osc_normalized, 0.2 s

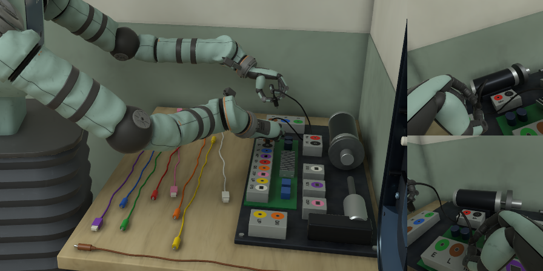R 610 82 900, 19 70 -68, 97 -26 1, 3, tips 14 27 91, 16 47 92, 5 37 53. L 652 202 951, 19 -56 -81, -95 9 -29, 3, tips 14 -27 91, 16 -47 92, 5 -38 53. Base. Camera 312 -1220 1484, 9 91 -40, 100 -10 1

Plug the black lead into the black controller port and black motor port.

[-0.001, -0.002, -0.020, 0.006, -0.008, 0.000, 1.00, 0.004, 0.019, -0.018, 0.003, -0.016, -0.019, 0.000, 0.000, 0.000, -0.001, -0.001, 0.002, 0.000, 0.000, 0.000, 1.00, 0.000, 0.000, 0.000, 0.000, 0.000, 0.000, 0.000, 0.000, 0.000, 0.000, 0.000, 0.000]
